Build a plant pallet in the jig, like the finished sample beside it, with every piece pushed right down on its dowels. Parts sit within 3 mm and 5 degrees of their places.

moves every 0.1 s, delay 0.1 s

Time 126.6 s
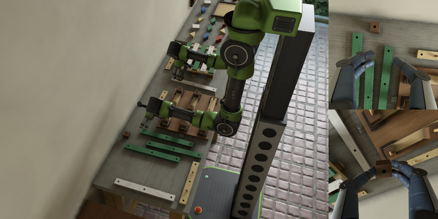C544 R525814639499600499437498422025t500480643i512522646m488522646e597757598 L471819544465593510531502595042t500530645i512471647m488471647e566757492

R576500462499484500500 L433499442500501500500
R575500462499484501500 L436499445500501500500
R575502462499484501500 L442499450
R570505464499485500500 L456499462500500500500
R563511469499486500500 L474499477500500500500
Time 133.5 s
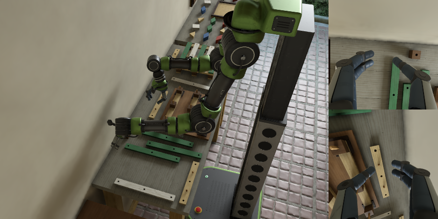C544 R485818592472596501413474541037t500473645i512527646m488527647e571753598 L441818515466593512533500594042t500530645i512471647m488471647e540753492

hold
R501499500
hold
hold
R501499500
hold
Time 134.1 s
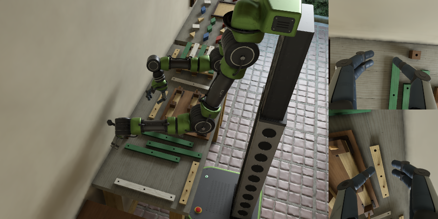C544 R484818592473596501413475541037t500473645i512527646m488527647e571753598 L441818515466593512533500594042t500530645i512471647m488471647e540753492

hold
B500496500
R501499500 B500485500
B499468500
B499453500
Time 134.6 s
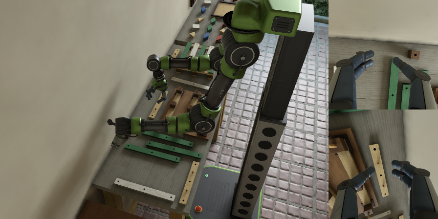C544 R485818594473596502412475541037t500473645i512527646m488527647e571753600 L442819517466593512533500594042t500530645i512471647m488471647e541753494

B498446500
B499446500
B499454500
B499468500
hold
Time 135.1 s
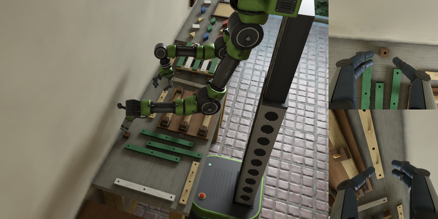C544 R494818622472596500413475542037t500473645i512527646m488527647e579753624 L451818545466593511533501594042t500530645i512471647m488471647e548753518

hold
hold
hold
hold
hold
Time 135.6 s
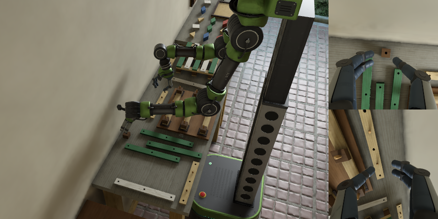C544 R493818619473596502412475541037t500473645i512527646m488527647e580753627 L450819542466593512533500594042t500530645i512471647m488471647e549753521

hold
hold
hold
hold
hold
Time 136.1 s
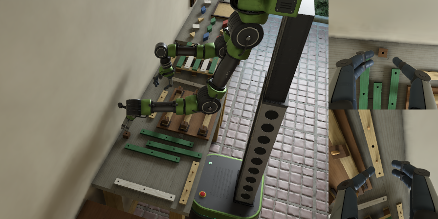C544 R494818621473596501413475541037t500473645i512527646m488527647e580753627 L450818544466593511533500594042t500530645i512471647m488471647e549753521

hold
hold
R501512503500498495500 L513500499
R500522503500497491500 L520504497
R500521503500497491500 L506513501
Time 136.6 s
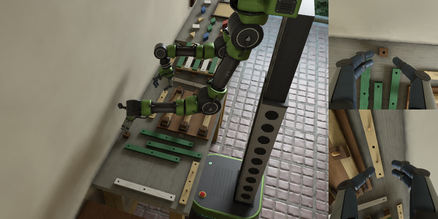C544 R494820621475597501412477540037t500473645i512527646m488527647e579753627 L452818544466593511533500594042t500530645i512471647m488471647e550753521

L484519507
R501504501 L476518509
L483512507
hold
R502499500 L500501501
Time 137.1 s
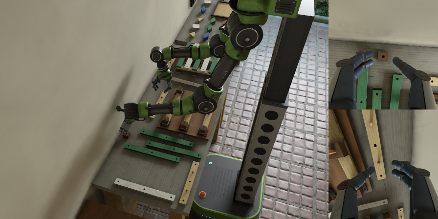C544 R493824622481598501409483539037t500473645i512527646m488527647e573751627 L448825546466593512533500594042t500530645i512471647m488471647e546752521

hold
hold
hold
hold
hold
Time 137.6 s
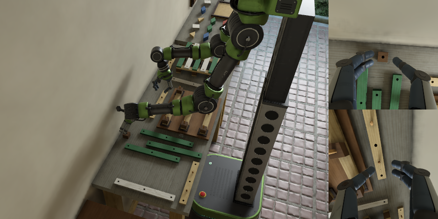C544 R494824621481598501409482539037t500473645i512527646m488527647e573751627 L448825546466593512533500594042t500530645i512471647m488471647e545752521

hold
R501500501 L502499501
hold
hold
L501499501
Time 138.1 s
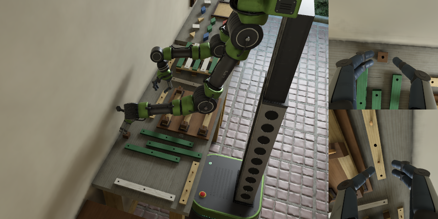C544 R493824622481598501409482539037t500473645i512527646m488527647e573751627 L448825546466593512533500594042t500530645i512471647m488471647e545752521

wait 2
L501509500500499500500
L502520500
L502529500500498500500
L502532501
L501528501
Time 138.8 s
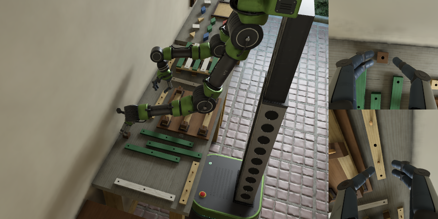C544 R493824622481598501409482539037t500473645i512527646m488527647e573751627 L448830546466593511532500595042t500530645i512471647m488471647e544752521

L501521500t500496500i500505500m500504500
L501513500t500488500i500512500m500512500
L501507500t500497499i500503499m500503499
Lt500486495i500512496m500511497
Lt500475489i500520492m500519493
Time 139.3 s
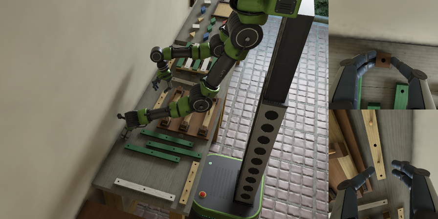C544 R493824622481598501409482539037t500473645i512527646m488527647e573751627 L448839546466593511531500595030t500524646i512478647m488477647e540750522

Lt500468484i500526489m500526490
hold
Li500526489
Lt500471486
L503489500500503500500
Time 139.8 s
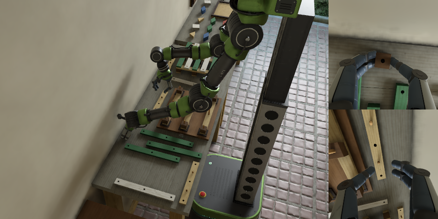C544 R493824622481598501409482539037t500473645i512527646m488527647e573751627 L448839546466593511531500595026t500521643i512479646m488478646e540750522

L506471500500507500500
L519454502500513500500
L538447505500519500500
L560453508500523500500
L575464509499524500500
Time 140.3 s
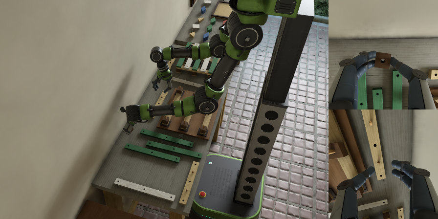C544 R493825622481598501409483539037t500473645i512527646m488527647e573751627 L454826547468593516545500589026t500521643i512479646m488478646e547753521

L584477510499524500500
L587487511500523500500
L588494511500523500500
L588498512500523500500
L588500514500524500500
